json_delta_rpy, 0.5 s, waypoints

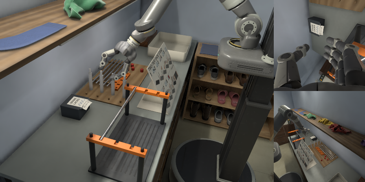R 669 318 263, 51 34 -79, -84 0 -55, 49, tips 0 -46 176, 30 30 178, 0 26 178, -30 27 178. Base. Camera 262 1267 820, 22 -81 -54, -95 -30 5

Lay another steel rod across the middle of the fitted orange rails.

{"arm": {"position": {"x": 21.1, "y": -83.9, "z": -24.3}, "rotation": {"roll": 2.9, "pitch": 5.1, "yaw": 0.3}, "grip": 0.12, "thumb": {"thumb_x": 0.0, "thumb_y": 23.1, "thumb_z": 0.1}, "index": {"index_x": 0.0, "index_y": -12.0, "index_z": 0.1}, "middle": {"middle_x": 0.0, "middle_y": -8.5, "middle_z": 0.0}, "ring": {"ring_x": 0.0, "ring_y": -9.9, "ring_z": 0.0}}, "base": {"forward": -0.1, "left": 0.0, "turn_left": 0.0}}
